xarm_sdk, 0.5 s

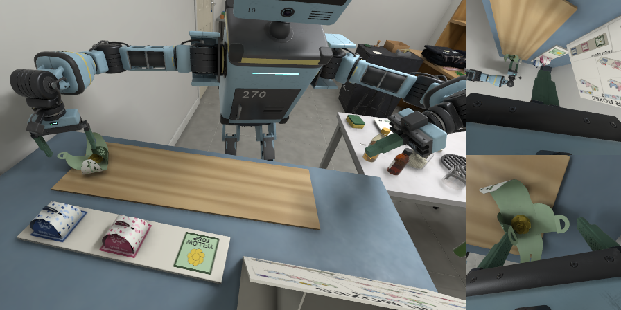R 331 -667 72, -1 2 -100, 26 -97 -2, 110. L 560 138 223, 0 -83 -56, 100 -1 1, 0. Base. Camera 923 -263 534, -75 14 -64, 12 99 7
right.set_servo_cartesian([330.7, -667.5, 72.4, -178.9, 0.3, 14.9])
right.set_gripper_position(848)
left.set_servo_cartesian([559.8, 138.2, 223.4, 178.9, 55.7, 88.6])
left.set_gripper_position(0)
base.move(0.0, 0.0, 0.0)

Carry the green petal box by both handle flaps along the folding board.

right.set_servo_cartesian([329.9, -665.0, 57.7, -159.5, 0.3, 14.8])
left.set_servo_cartesian([560.0, 138.0, 223.4, 178.8, 55.7, 88.6])
left.set_gripper_position(3)
base.move(-0.2, -0.1, 0.0)
